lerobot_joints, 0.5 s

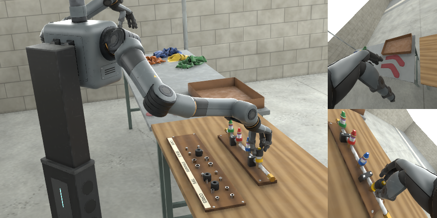R joints -30 51 13 93 58 -38 -6, 360 -621 104, -2 -2 -100, 98 -19 -1, 39, tips 17 19 123, 26 75 124, 6 74 125, -13 40 66. L joints 48 66 -19 123 63 -97 51, 560 229 531, 0 0 -100, -100 0 0, 96, tips 17 13 122, 29 -106 123, 6 -107 125, -18 -107 121. Torso joints 875. Base. Camera -1036 -1279 841, 73 59 -34, 61 -79 -7
{"right_j1.pos": -29.9, "right_j2.pos": 51.4, "right_j3.pos": 13.3, "right_j4.pos": 93.4, "right_j5.pos": 58.3, "right_j6.pos": -38.2, "right_j7.pos": -5.5, "right_grip.pos": 41, "right_thumb_x.pos": 16.5, "right_thumb_y.pos": 18.9, "right_thumb_z.pos": 123.4, "right_index_x.pos": 26.1, "right_index_y.pos": 74.6, "right_index_z.pos": 124.4, "right_middle_x.pos": 5.6, "right_middle_y.pos": 74.5, "right_middle_z.pos": 124.6, "right_ring_x.pos": -13.1, "right_ring_y.pos": 40.1, "right_ring_z.pos": 66.3, "left_j1.pos": 48.1, "left_j2.pos": 66.5, "left_j3.pos": -19.5, "left_j4.pos": 123.3, "left_j5.pos": 63.2, "left_j6.pos": -97.5, "left_j7.pos": 51.3, "left_grip.pos": 100, "left_thumb_x.pos": 17.0, "left_thumb_y.pos": 12.7, "left_thumb_z.pos": 122.0, "left_index_x.pos": 29.1, "left_index_y.pos": -106.0, "left_index_z.pos": 123.5, "left_middle_x.pos": 5.6, "left_middle_y.pos": -106.9, "left_middle_z.pos": 124.6, "left_ring_x.pos": -18.0, "left_ring_y.pos": -107.0, "left_ring_z.pos": 121.0, "t1.pos": 875.1, "forward.pos": 0.0, "left.pos": 0.0, "turn_left.pos": 0.0}

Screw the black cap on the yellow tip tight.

{"right_j1.pos": -12.7, "right_j2.pos": 59.8, "right_j3.pos": 11.5, "right_j4.pos": 67.5, "right_j5.pos": 100.6, "right_j6.pos": -67.0, "right_j7.pos": -80.2, "right_grip.pos": 32, "right_thumb_x.pos": 16.5, "right_thumb_y.pos": 23.9, "right_thumb_z.pos": 123.4, "right_index_x.pos": 26.1, "right_index_y.pos": 70.6, "right_index_z.pos": 124.4, "right_middle_x.pos": 5.6, "right_middle_y.pos": 69.3, "right_middle_z.pos": 124.6, "right_ring_x.pos": -13.3, "right_ring_y.pos": 40.4, "right_ring_z.pos": 66.2, "left_j1.pos": 48.5, "left_j2.pos": 66.3, "left_j3.pos": -19.7, "left_j4.pos": 123.0, "left_j5.pos": 63.2, "left_j6.pos": -97.6, "left_j7.pos": 51.2, "left_grip.pos": 100, "left_thumb_x.pos": 17.0, "left_thumb_y.pos": 12.7, "left_thumb_z.pos": 122.0, "left_index_x.pos": 29.1, "left_index_y.pos": -106.0, "left_index_z.pos": 123.5, "left_middle_x.pos": 5.6, "left_middle_y.pos": -106.9, "left_middle_z.pos": 124.6, "left_ring_x.pos": -18.0, "left_ring_y.pos": -107.0, "left_ring_z.pos": 121.0, "t1.pos": 874.2, "forward.pos": -0.1, "left.pos": 0.0, "turn_left.pos": 0.0}
